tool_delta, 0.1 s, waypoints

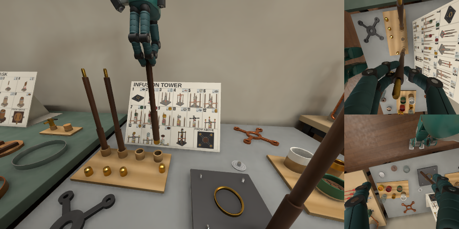R 329 -90 -37, 1 100 0, -96 1 27, 126, tips 0 -75 146, 12 74 147, -12 74 147. L -57 -15 321, -1 100 -1, 29 1 96, 2, tips 0 11 144, 12 -12 147, -12 -5 144. Base. Head 15 23. Camera 1075, 0 39 92, 100 0 0

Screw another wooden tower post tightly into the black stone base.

R501500500500499500500t500500500i500500500m500500500 L470496489500500480498t500484492i500519491m500506497 B500500500 E500500
